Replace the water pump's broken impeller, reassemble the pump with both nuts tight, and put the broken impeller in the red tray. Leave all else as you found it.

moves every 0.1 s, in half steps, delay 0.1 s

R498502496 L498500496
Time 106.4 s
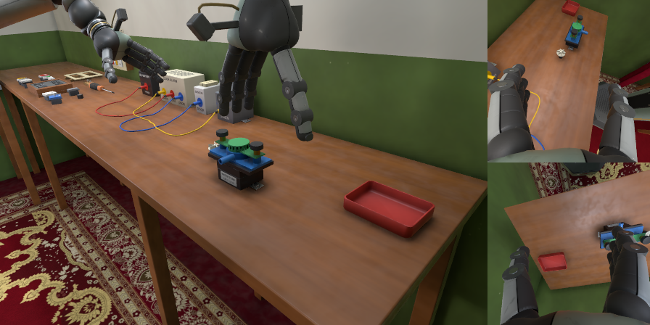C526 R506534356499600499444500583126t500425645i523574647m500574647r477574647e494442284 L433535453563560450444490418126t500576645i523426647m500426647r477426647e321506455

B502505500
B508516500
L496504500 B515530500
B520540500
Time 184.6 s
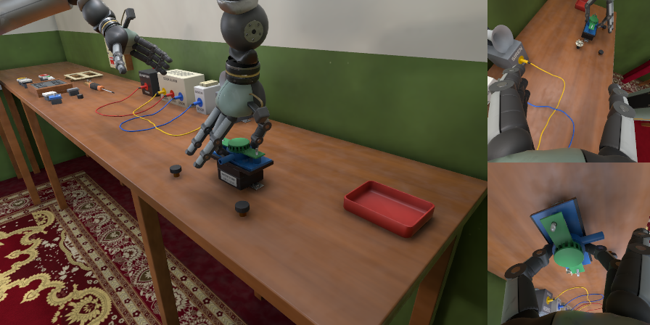C526 R494565398490598515411499454046t500467645i523595635m500531646r477595635e502463318 L429535481563560450444490418126t500576645i523426647m500426647r477426647e317506483

R499484498i500493504r500496503
R499470498i500493504m500479494r500497502
R498462496i500493504
R499460498i500493504
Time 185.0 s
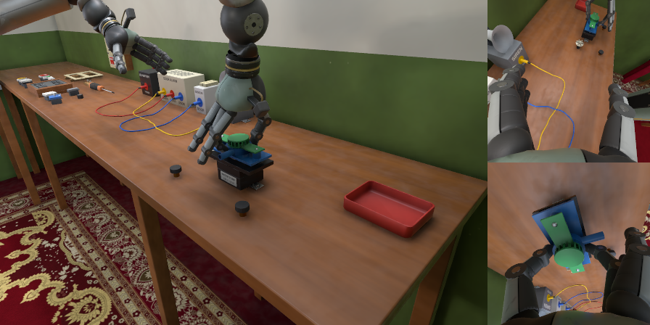C526 R494562399490598516411499454045t500468645i523587640m500531647r477590639e501461317 L429535481563560450444490418126t500576645i523426647m500426647r477426647e317506483

R505462502i500493503r500498501
R514468511
R531480532i500497501r500498501
R549492553r500497502
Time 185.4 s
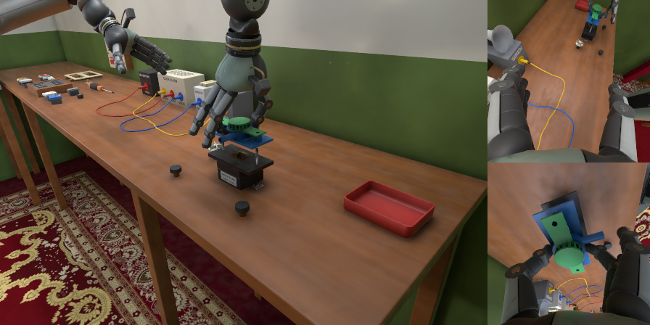C526 R496553400490598516411499454045t500468645i523579644m500531647r477588641e499457317 L429535481563560450444490418126t500576645i523426647m500426647r477426647e317506483

R561504565e487506575
R563514569
R563524571
R564538566r500501499
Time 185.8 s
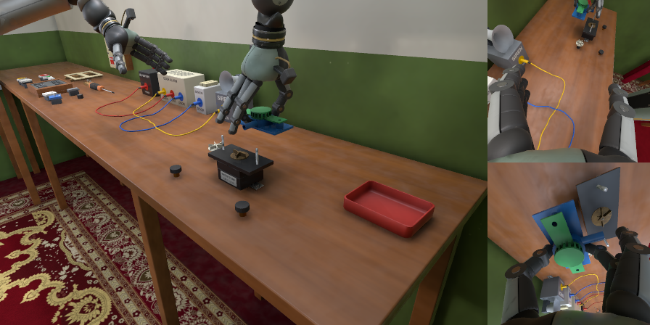C526 R508553414490598515411498454045t500468645i523578645m500531647r477585642e497459332 L429536481563560450444490418126t500576645i523426647m500426647r477426647e317506483

R559552560
R549564553501500497500r500500499
R535570535r500498501
R521570519r500496502
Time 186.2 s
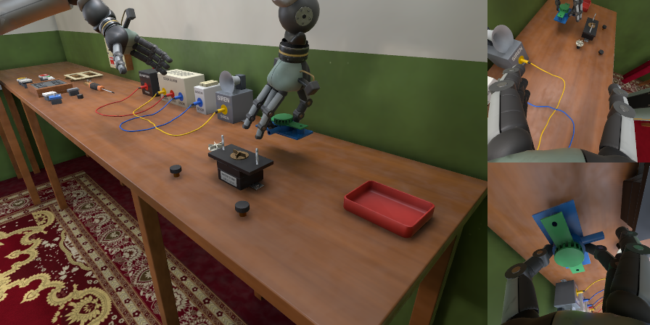C526 R521564428490598515411498454045t500468645i523578645m500531647r477585642e493470350 L429535481563560450444490418126t500576645i523426647m500426647r477426647e317506483

R509554507r500495502
R502538499t500510498m500484496r500497501
R500526496t500503499m500495499r500501499
R500520496t500499500m500501500r500504498
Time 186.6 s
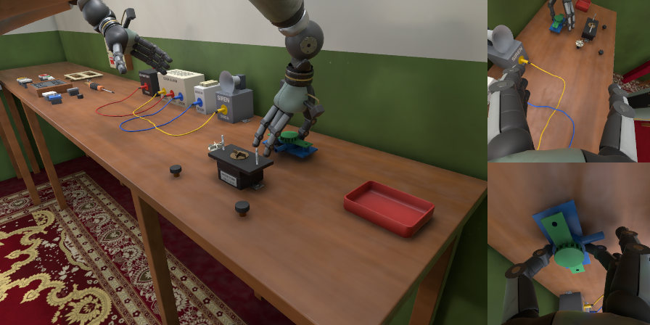C526 R524576431490598515411499454046t500468645i523578645m500531647r477580644e493480356 L429535481563560450444490418126t500576645i523426647m500426647r477426647e317506483

R499510498
Rt500499500
Rt500499500m500501500r500501500
Rt500497500m500503500
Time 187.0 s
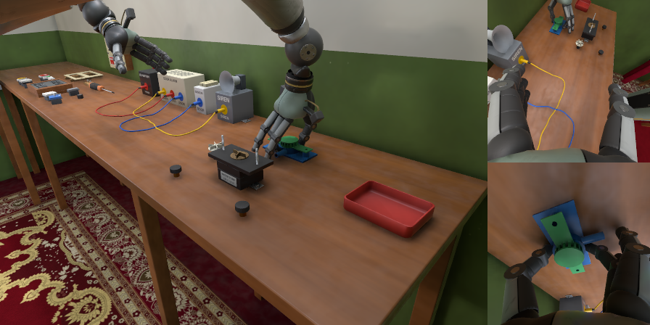C526 R524578431491598515411499454049t500466645i523578645m500533647r477584642e493481356 L429535481563560450444490418126t500576645i523426647m500426647r477426647e317506483

Rt500493500i500508496m500507500r500506497
R498502496t500493500i500513493r500512492
Rt500495500i500514492r500512492
Ri500513492r500510492
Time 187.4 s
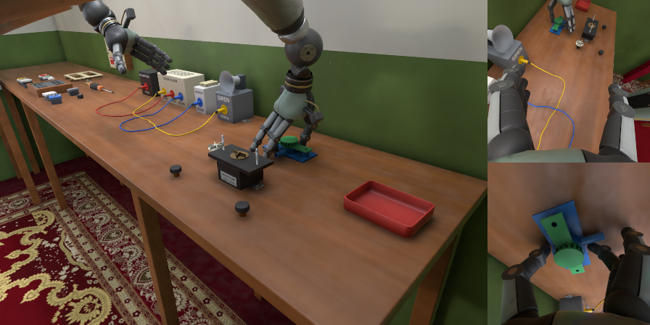C526 R524579431491598515411499454061t500460645i523587640m500539647r477592638e493481356 L429535481563560450444490418126t500576645i523426647m500426647r477426647e317506483

Ri500511493r500508494
Ri500509493
R499484498i500505495
R499464498i500503497r500504496
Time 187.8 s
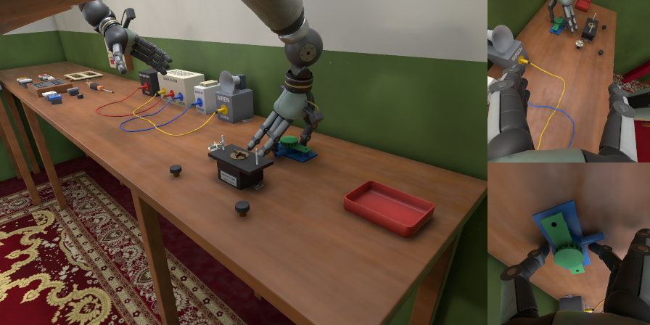C526 R524578431491598515411499454063t500459645i523599632m500540647r477599632e493481356 L429535481563560450444490418126t500576645i523426647m500426647r477426647e317506483

R498452496i500503498
R498450496i500502498r500504496
R498464496i500504496r500504496
Ri500503498r500504496
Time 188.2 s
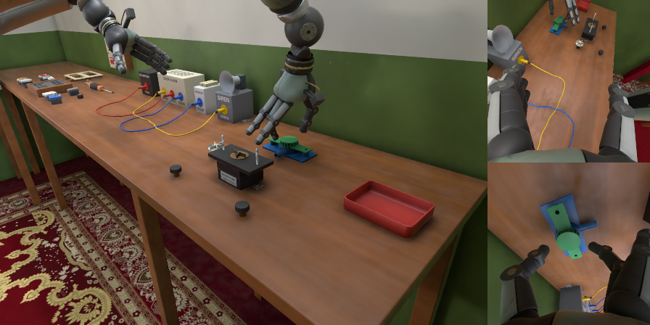C526 R524568431491598516411499454063t500459645i523600631m500540647r477599632e492476355 L429535481563560450444490418126t500576645i523426647m500426647r477426647e317506483

hold
hold
hold
Rt500496501m500504501
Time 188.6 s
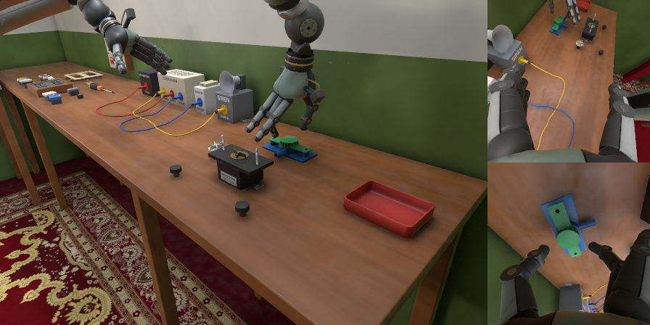C526 R524567431491598515411499454063t500459645i523602630m500540647r477599632e492475355 L429535481563560450444490418126t500576645i523426647m500426647r477426647e317506483

Rt500486503m500514502
Rt500475502m500525501
Rt500472500m500528499
Rm500521498
Rt500488498
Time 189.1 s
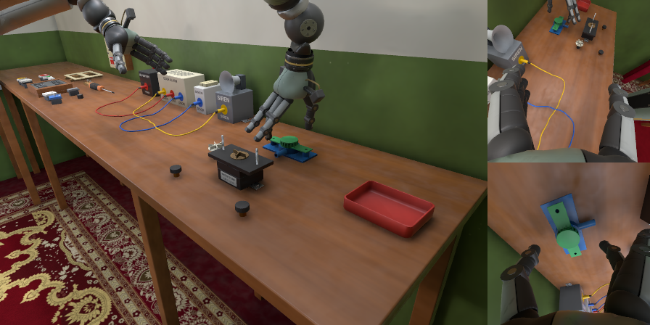C526 R524567431491598515411499454098t500443648i523601630m500558649r477599632e492475355 L429535481563560450444490418126t500576645i523426647m500426647r477426647e317506483

Rt500493498
hold
R498500496t500499499m500499500r500504497
R493486488502502495500t500503499m500496500
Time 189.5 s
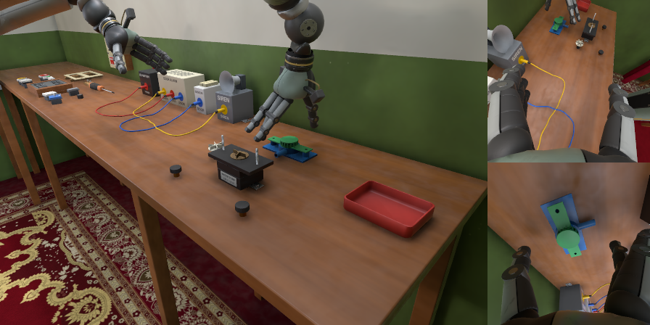C526 R524567431491598515411499454126t500426646i523601630m500574647r477599632e492475355 L429535481563560450444490418126t500576645i523426647m500426647r477426647e317506483

R482470477504502489500t500507500m500492500e519470453
R466454462506500484500t500509500m500490500
R454444448505502481500t500510500m500490500
R444446441502502484500t500509499m500490499
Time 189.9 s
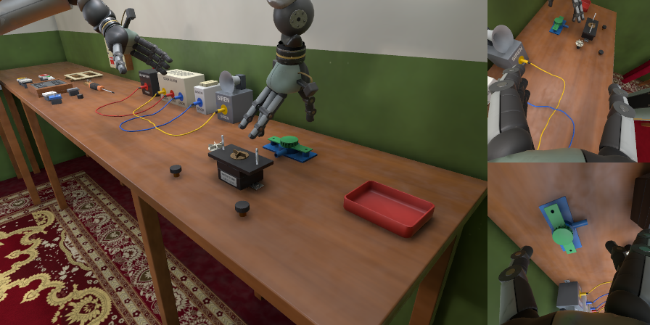C526 R520562426498598518411507455116t500432646i523601630m500566647r477602630e496468344 L429535481563560450444490418126t500576645i523426647m500426647r477426647e317506483

R440456437495500489500t500507499m500490499
R437468431491500495500t500506500m500489500
R435480430487500501500t500506500m500489500
R437498429482500508500t500507500m500489497e493476483
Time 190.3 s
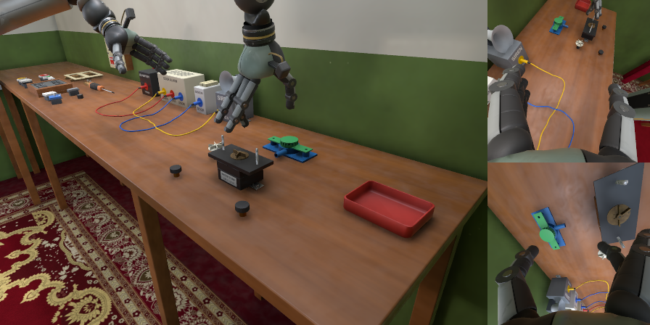C526 R508551413508598516412515455094t500441645i523601630m500553646r477603629e497458330 L429535481563560450444490418126t500576645i523426647m500426647r477426647e317506483

R442512436479500511500t500508500m500489492
R457524451481500512500t500509500m500489488
R475528474485500511500t500509498m500490487
R490522487t500509495m500490491
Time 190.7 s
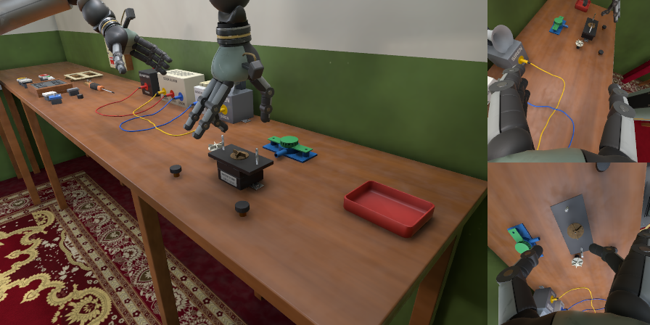C526 R496552400502600503411503454071t500449645i523601630m500538639r477603629e496455327 L429535481563560450444490418126t500576645i523426647m500426647r477426647e317506483

R496510495497500503500t500509492m500490496
Rt500509489m500490499
Rt500509488m500495500
Rt500510491m500495500
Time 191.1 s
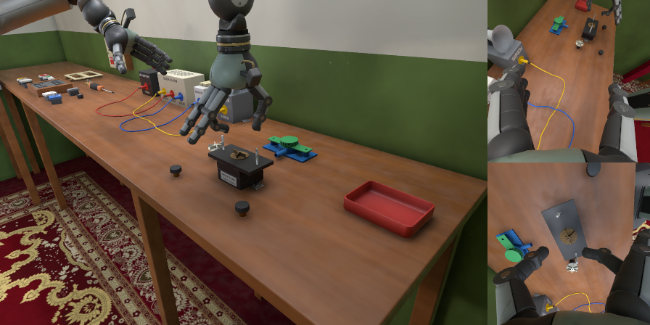C526 R494555399499600499411499454047t500461638i523601630m500525631r477603629e497457329 L429535481563560450444490418126t500576645i523426647m500426647r477426647e317506483

Rt500508495m500495500
Rt500507498
Rt500506500
R501504497t500507501
